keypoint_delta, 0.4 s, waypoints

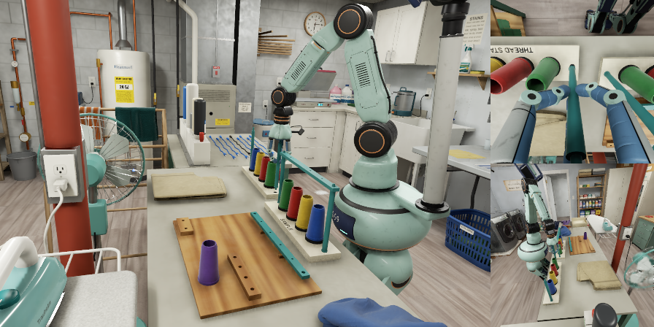R 153 362 1255, 0 100 0, -24 0 -97, 9, tips 0 -12 146, 13 7 146, -10 6 146. Base. Camera 525, 2 29 96, 100 -5 0

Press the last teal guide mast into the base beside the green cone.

R500511500497500490501500509t500510495i487492492m513493492
